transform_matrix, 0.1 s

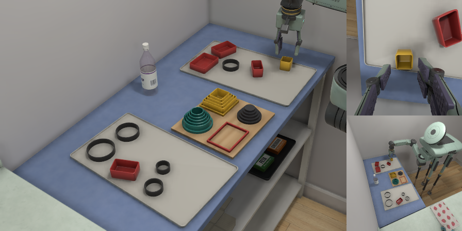R 558 -350 86, 1 -10 -99, 99 17 0, 49. Base. Camera 49 944 883, 49 -61 -62, -81 -59 -6
matrix: -0.171 0.985 0.014 0.558 0.980 0.172 -0.102 -0.350 -0.103 -0.004 -0.995 0.086; gripper: 0.049
base: 0.000 0.000 0.000

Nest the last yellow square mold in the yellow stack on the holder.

matrix: -0.172 0.985 -0.003 0.558 0.985 0.172 -0.016 -0.350 -0.016 -0.005 -1.000 0.091
